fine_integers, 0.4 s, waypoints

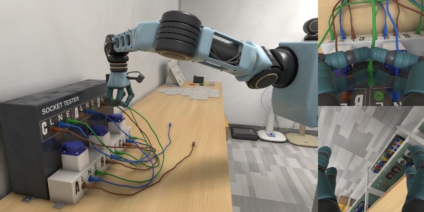R 345 -249 276, 0 0 -100, 0 100 0, 112, tips 19 -66 131, 19 66 131, -19 66 131, -19 -66 131. L 317 598 195, 1 -1 -100, -82 57 -1, 0, tips 19 5 108, 19 -7 109, -19 -11 108, -19 10 108. Base. Camera -477 690 416, 93 -27 -26, -28 -96 0
34494,-24915,27618,2,-31399,9,11170,1857,-6587,13115,1857,6572,13120,-1857,6572,13121,-1857,-6572,13121,31691,59761,19455,-14515,27856,-186,0,1857,499,10824,1857,-698,10886,-1857,-1072,10787,-1857,1014,10762,0,0,0

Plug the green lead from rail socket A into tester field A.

34557,-24899,27595,1,-31394,34,11170,1857,-6583,13116,1857,6567,13123,-1857,6567,13123,-1857,-6567,13123,32058,62762,17323,-15160,27510,-2,0,1857,-341,10173,1857,642,9764,-1857,145,9855,-1857,-183,9869,-2,2,1
